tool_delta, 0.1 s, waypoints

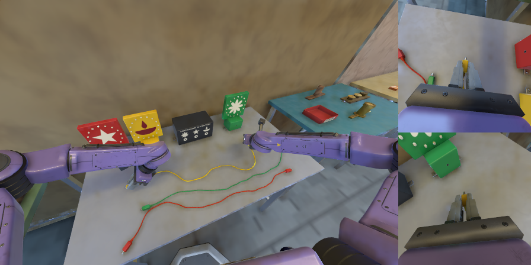R 273 538 507, 7 68 73, 100 0 -10, 13. L -281 539 246, -64 74 -21, -31 1 95, 13. Base. Head -9 44. Camera 1411, 0 70 72, 100 0 0

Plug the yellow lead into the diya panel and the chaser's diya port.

R503482505500500501487 L497511492490500510487 B500500500 E496500
